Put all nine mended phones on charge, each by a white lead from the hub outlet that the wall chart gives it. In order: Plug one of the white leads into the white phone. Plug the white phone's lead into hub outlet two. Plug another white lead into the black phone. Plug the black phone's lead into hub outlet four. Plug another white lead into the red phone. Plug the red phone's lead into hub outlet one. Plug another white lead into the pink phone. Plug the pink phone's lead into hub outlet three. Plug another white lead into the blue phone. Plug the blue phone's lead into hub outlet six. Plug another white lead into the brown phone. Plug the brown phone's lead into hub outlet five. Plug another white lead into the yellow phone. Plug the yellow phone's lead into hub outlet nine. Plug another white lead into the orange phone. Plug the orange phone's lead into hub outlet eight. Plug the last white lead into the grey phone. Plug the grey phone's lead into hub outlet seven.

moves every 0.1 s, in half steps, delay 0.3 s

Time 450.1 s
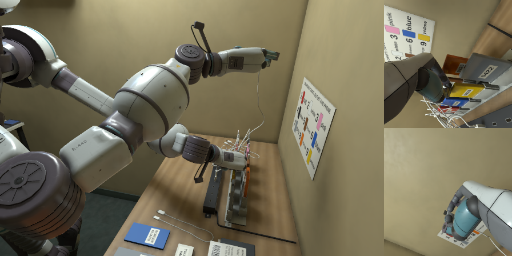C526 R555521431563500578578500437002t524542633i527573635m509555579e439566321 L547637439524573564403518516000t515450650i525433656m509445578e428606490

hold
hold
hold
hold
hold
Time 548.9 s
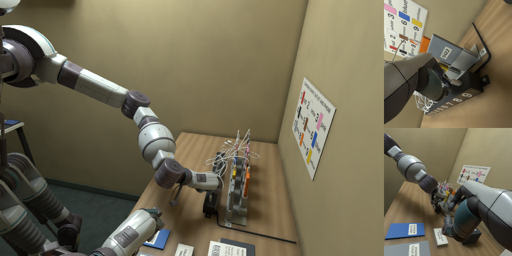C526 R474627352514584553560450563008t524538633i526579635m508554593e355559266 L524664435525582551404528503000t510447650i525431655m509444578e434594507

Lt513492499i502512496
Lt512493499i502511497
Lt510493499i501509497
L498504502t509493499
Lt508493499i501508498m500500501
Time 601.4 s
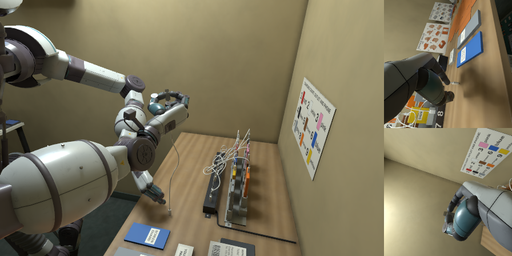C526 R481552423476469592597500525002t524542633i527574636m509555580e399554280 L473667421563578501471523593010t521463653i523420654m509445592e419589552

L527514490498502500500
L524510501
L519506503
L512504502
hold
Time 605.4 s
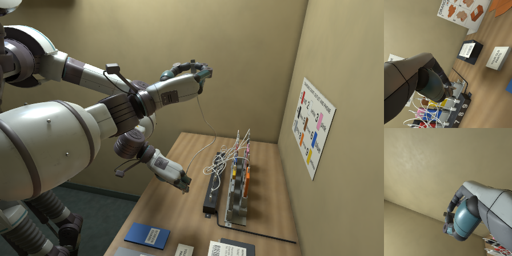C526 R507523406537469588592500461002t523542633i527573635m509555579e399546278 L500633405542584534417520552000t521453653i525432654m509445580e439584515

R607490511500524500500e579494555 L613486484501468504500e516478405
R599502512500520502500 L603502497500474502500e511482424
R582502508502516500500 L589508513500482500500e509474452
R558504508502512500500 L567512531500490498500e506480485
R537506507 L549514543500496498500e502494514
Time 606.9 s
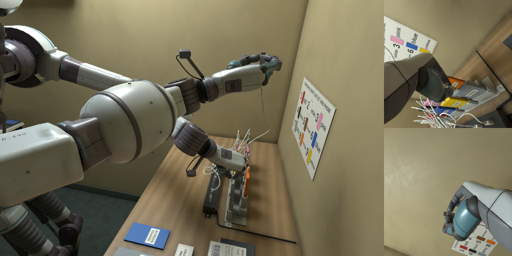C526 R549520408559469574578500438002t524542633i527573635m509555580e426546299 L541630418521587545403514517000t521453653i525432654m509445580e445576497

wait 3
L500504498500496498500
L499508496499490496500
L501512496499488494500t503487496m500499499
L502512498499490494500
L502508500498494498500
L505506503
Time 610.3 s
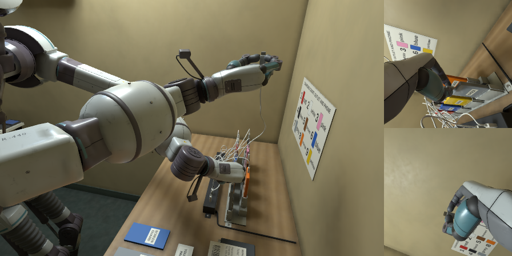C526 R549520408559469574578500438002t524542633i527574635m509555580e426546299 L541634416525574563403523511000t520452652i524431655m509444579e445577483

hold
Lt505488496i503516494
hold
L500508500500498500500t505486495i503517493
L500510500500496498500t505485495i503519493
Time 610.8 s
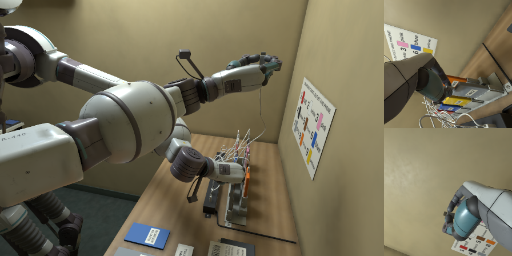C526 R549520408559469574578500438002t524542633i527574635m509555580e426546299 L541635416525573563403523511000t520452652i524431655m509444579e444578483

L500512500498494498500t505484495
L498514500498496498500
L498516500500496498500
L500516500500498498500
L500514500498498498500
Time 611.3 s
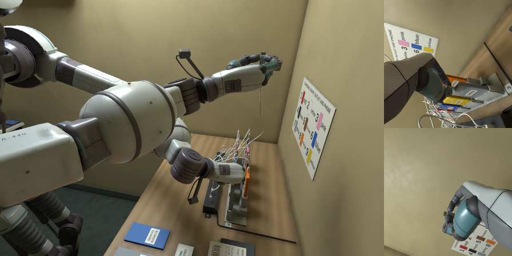C526 R549520408559469574578500438002t524542633i527574635m509555580e426546299 L541635416524573564404525508000t519451652i524430655m509444579e444578481

L501514504t508486495i504520492
Lt505484495i504521492
L501514504500498500500
L500516502
L500514502
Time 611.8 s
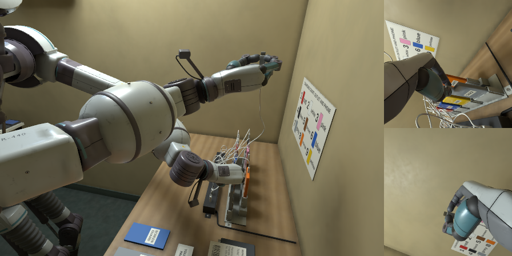C526 R549520408559469574578500438002t524542633i527574635m509555580e426546299 L541636416525573564404527506000t519450652i525430655m509444579e444579480

hold
Lt506485495i502522492
hold
hold
hold
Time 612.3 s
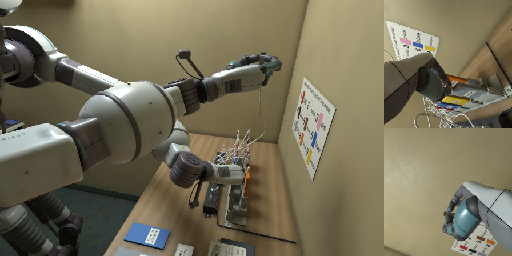C526 R549520408559469574578500438002t524542633i527574635m509555580e426546299 L541636416525573564404528506000t517449652i526430656m509444579e444579480

hold
hold
hold
L497510507497502496500
L495510507497502490500e499504520
L497512508499500490500
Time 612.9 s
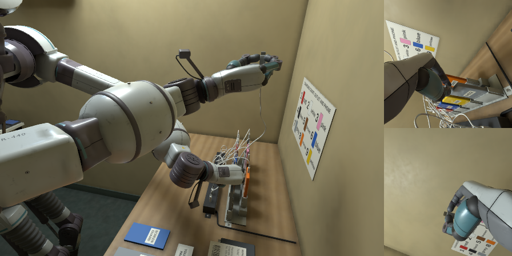C526 R549520408559469574578500438002t524542633i527574635m509555580e426546299 L541636416525573564404528506000t516449651i524429656m509444579e444579480

L499514506
L498516502500498500500
L498516502500498500500
L499516504
L501518508498498500500
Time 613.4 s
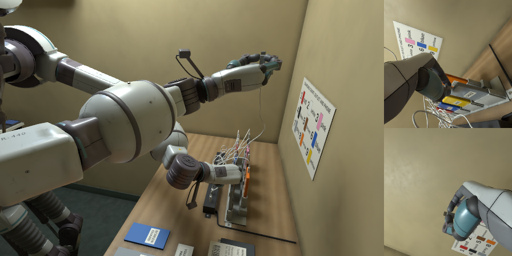C526 R549520408559469574578500438002t524542633i527574635m509555580e426546299 L540636416531572563406535506000t516449652i524430656m509444579e443580482

L501516506
hold
hold
hold
hold
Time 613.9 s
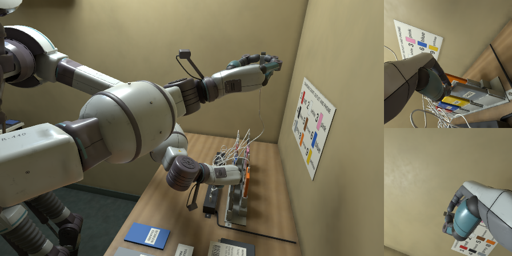C526 R549520408559469574578500438002t524542633i527574635m509555580e426546299 L540637416531572563407536505000t516449651i524429656m509444579e443581482

hold
hold
hold
hold
L502506502501504510500t506489496i503517494
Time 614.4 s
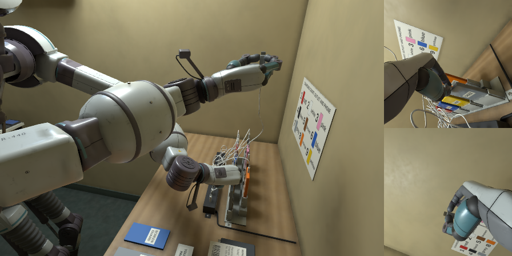C526 R549520408559469574578500438002t524542633i527574635m509555580e426546299 L540637416531572563407536505000t516449651i524429656m509444579e443581482

L504502501503508518500t502496499i501506498
L507498503503508520500t500501500i500499500
L506496501503508518500
L504494497i500499500
L499492492t500500499
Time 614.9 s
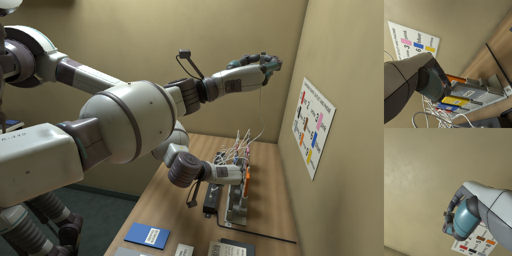C526 R549520408559469574578500438002t524542633i527574635m509555580e426546299 L541637417527573563404526510000t516450652i524428656m509444579e444579483

L493490481t500502500i499497500
L488488471t502508500i499494499m500502503
L478484463t504512501i499492498m500501504e501490478
L466482460498500500500t504512501i499492499m500501509e502490484
L444478466488500500500t503508501i499496500m500499506e500502512
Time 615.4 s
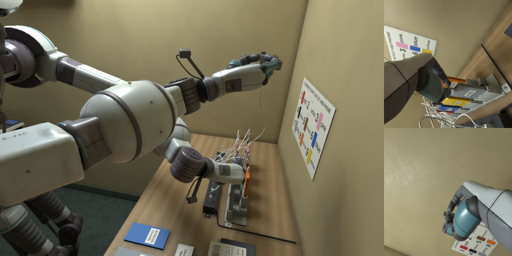C526 R549520408559469574578500438002t524542633i527574635m509555580e426545299 L540634413525574563403523512000t516454652i524425656m509444579e444577481

L422480479478498499500m500500504e496518543
L405478500467496497500m500500503e493530574
L395478517457494496500e484542597
R500504502 L397478529451494497500m499500503e473552609
L404478536447494498500m499500503e461556609
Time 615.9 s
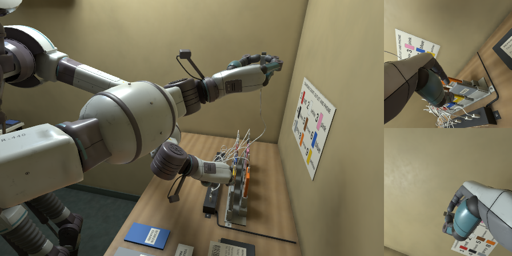C526 R549520407559469574578500438002t524542633i527574635m509555580e426545299 L523628405526582550404526507014t521466653i523418655m509445588e444579488

R500508500 L421480544447494498500e453558608
R500508500 L441480551445492496500m500500502e445556607
R499516504 L458486557443492496500e435554608
R497514508498502500500 L470484559443494496500
R494518515498504502500 L477484562443494496500
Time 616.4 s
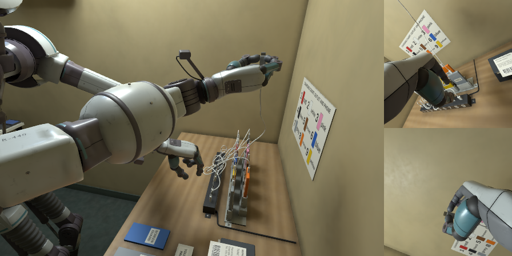C526 R549522408559469574578500438002t524542633i527574635m509555580e426546299 L499622413530595506405530488014t521466653i523418655m508446592e433594518

R489522524498506502500 L475488562443494494500e410546602
R485524533498508502500 L474488560443494494500e403540599
R483526537497508505500t502504498i501496499 L476488560443494494500e396540592
R483528537497508505500 L476488560440494493500e389538585
R483532537497510505500t501504498i500497499 L474490558440494493500e384536576
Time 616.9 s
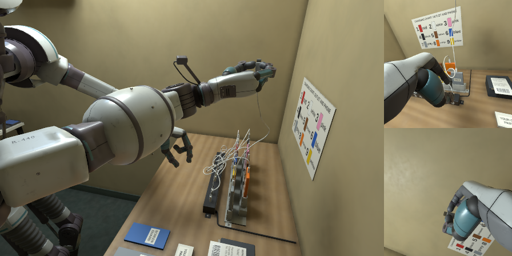C526 R547527412563471572576500434002t524542633i527574635m509555580e428548301 L492617427535584459408523468014t521466653i523418655m508446592e410607546

R481530539497510505500t500505498i500496498m500500499 L476490558440494493500e382534564
R481528539499508504500t501506498i501495498 L482492555440494493500e384534549
R483530537497508505500t501507497i501494497 L489494552440494493500
R483530539497510505500t501506498i501495498 L499492549440494493500
R483532537497510505500t501506497i501494497 L509492545440494493500
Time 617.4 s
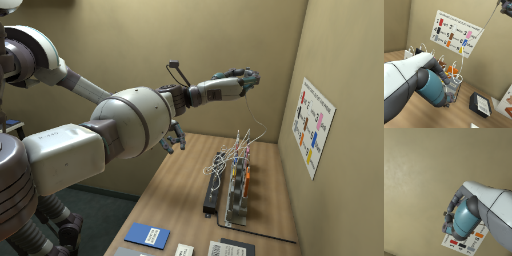C526 R542535422570476567570502428002t525542633i527574636m509555579e434550308 L486612441543549424411507455014t521466653i523418655m508446592e380616564

R481534539497510505500i501495497e523512535 L514494542440494493500
R477538538497510505500t501505498i501496498e524512537 L518494542440494493500
R471542539497510505500i501495498e522518539 L518492540440494493500
R467550537497512507500t501506497i501494497e522526541 L518494538441492494500
R465548537497514507500t501507497i501493497e521532545 L518494538441492494500e430584369
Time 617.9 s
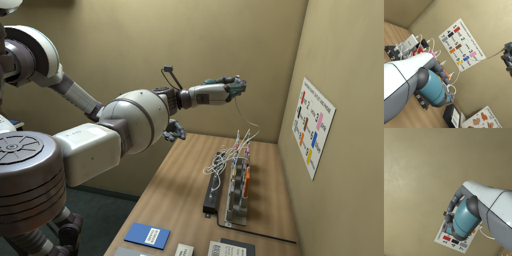C526 R537544432577482562563502422001t525543633i527574636m509555579e440554317 L488606452548500412413486452014t521466653i523418655m508446592e356630559

R465552537495514507500t501508496e515558548 L518496538440492493500
R463552540495514507500i501492496e506584552 L519492536440492493500
R463556540495514507500e498598555 L520492529443492494500
R463554540497514505500e493600560 L522488525445492494500
R465556537497514505500e487604561 L522488509449492495500
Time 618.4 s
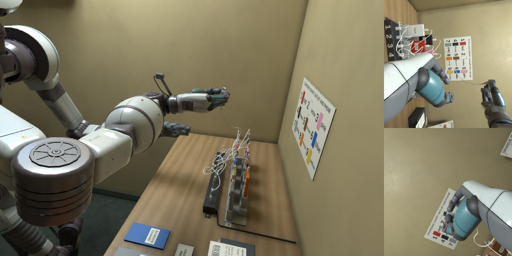C526 R527558442584490553553502415001t525543633i527574636m509555579e444567329 L493602463551453428414467461014t521466653i523418655m508446592e341649529

R465554537497512505500e479604564 L523484491453494495500
R465554537495512505500e473602567 L523482474463496495500
R467552535497512505500e467596565 L522482469473496498500
R472550528496510503500e464582556 L516488473482496501500
R479544521498508500500e466566543 L510490482488498500500
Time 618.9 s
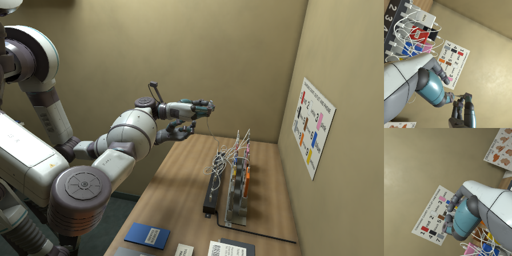C526 R518573452591497542542501409001t525543633i527574636m509555579e440594346 L499596465550424458413457474014t521466653i523418655m508446592e342656495

R488536512500506500500t500507497i501493497e472550528 L505496491
R495528507t500504498i501496498e476536516
R500516502e481526509 L500500500
R500512500500500500500e482522505
Re488514502 Lt501501501
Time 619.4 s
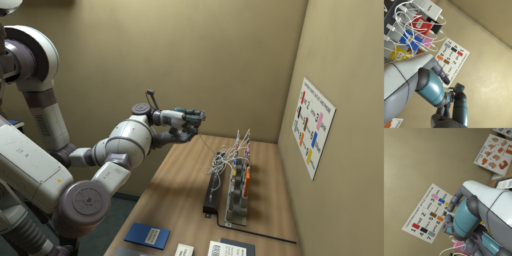C526 R513584456593500536536500407001t524543633i527574636m509555579e431611356 L502594461551421466414455477014t521466653i523418655m508446592e344655482

Rt501505497i501495497
Rt501506497i501494497 Lt502502501
Rt500507497i501493497
Rt500508496
Ri501492496 L502498500t501499500i500503500
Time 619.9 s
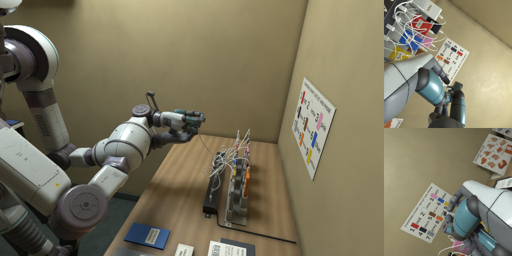C526 R513585456593500536536500407002t525542633i527574636m509555579e429614357 L502594461550420466414455477013t520465653i523418655m508446592e343655482

L508500497500496502500i500502500
L515502494501490506500t501494499i501507499m500500499
L524502486501488508500t500499500i500502500m500500501
Rt501506497i501494497 L529498480501488506500t500497499i500503499m500500501
Rt501505498i501495498m500500499 L527490480501490504500t499491498i501508498m500500498
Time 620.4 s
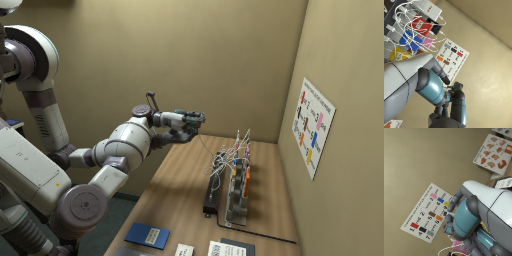C526 R513585456593500536536500407002t524543633i527574636m509555579e429614357 L504595461553421468415454473009t521463653i523421655m508446592e344655477

Rt501506497i501494497 L521484481t496502500i500501500m500499500
Rt501507497 L512484488t496500500i500503499m500500499
Rt500508496i501493496 L509486493t495506501i499495501m500500501
Ri502492496 Lt494506502
L505490491t493507502m500500501
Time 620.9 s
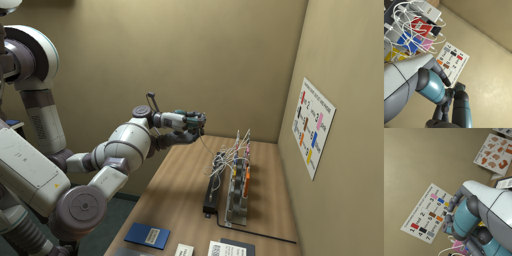C526 R514585455593500537537500407002t525543634i527573636m509557579e429613356 L509593457557423471418452468001t526457652i524426654m508445592e349653465

Lt492507502
Rt499508495i501492496 Lt492507501
Lt491508501
Lt491508501
L503494492t491509501
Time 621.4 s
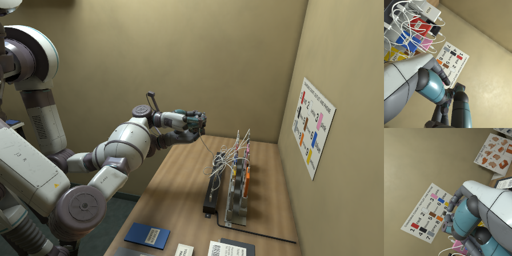C526 R514585455593500537537500407002t526543634i527573636m509557579e429613356 L510592458557423471418452468004t525459653i523423655m508445593e349653466

L501498492t490509501
L499502492t490509501
L497506490t490509501
L500506486t489509500
L503502481
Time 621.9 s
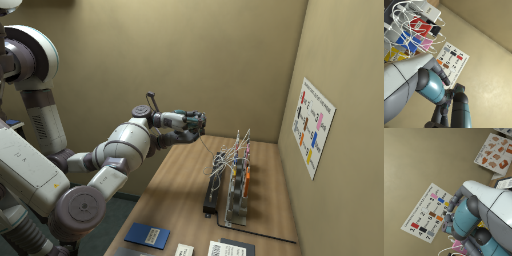C526 R514585455593500537537500407002t526543634i527573636m508558578e429614355 L509593458557423471418452468006t523460653i523423655m508445593e349653466

L505494481
L506490485t488508500
L506488487t487509500
L506486489t486509500
hold
